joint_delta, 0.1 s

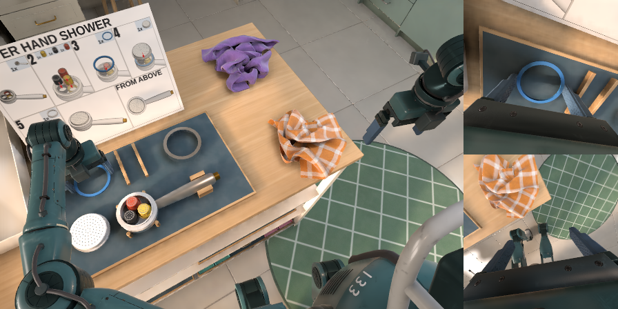R joints 99 42 -66 110 -71 115 -106, 380 -170 219, 0 0 -100, 0 -100 0, 110. L joints 91 63 -94 61 92 -87 17, 509 525 24, 0 -1 -100, 34 -94 1, 91. Torso joints 271. Base. Camera 126 265 751, 46 -14 -88, -22 -97 4

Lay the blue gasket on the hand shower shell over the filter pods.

L510501504501497487501494 B500500500
